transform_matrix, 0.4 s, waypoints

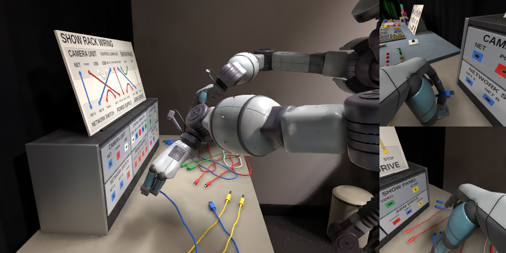R 779 -231 1009, 45 17 -88, 36 -93 0, 83, tips 21 -14 152, 22 125 154, 8 55 93. L 870 300 902, 47 -14 -87, -24 -97 2, 1, tips 24 -41 133, 28 -71 136, 9 -56 78. Base. Camera 697 960 1275, 8 -96 -26, -100 -8 -1
right matrix: 0.821 0.356 0.447 0.779 0.314 -0.934 0.169 -0.231 0.478 0.001 -0.878 1.009; gripper: 0.083; thumb: 0.021 -0.014 0.152; index: 0.022 0.125 0.154; middle: 0.008 0.055 0.093
left matrix: 0.848 -0.239 0.473 0.870 -0.197 -0.971 -0.138 0.300 0.492 0.024 -0.870 0.902; gripper: 0.001; thumb: 0.024 -0.041 0.133; index: 0.028 -0.071 0.136; middle: 0.009 -0.056 0.078
base: 0.000 0.000 0.000

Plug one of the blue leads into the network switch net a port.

right matrix: 0.821 0.357 0.446 0.780 0.313 -0.934 0.171 -0.231 0.478 0.000 -0.878 1.009; index: 0.022 0.130 0.153
left matrix: 0.874 0.004 0.486 0.924 0.006 -1.000 -0.003 0.305 0.486 0.006 -0.874 0.885; gripper: 0.000; thumb: 0.028 -0.067 0.119; index: 0.032 -0.046 0.119; middle: 0.009 -0.056 0.079
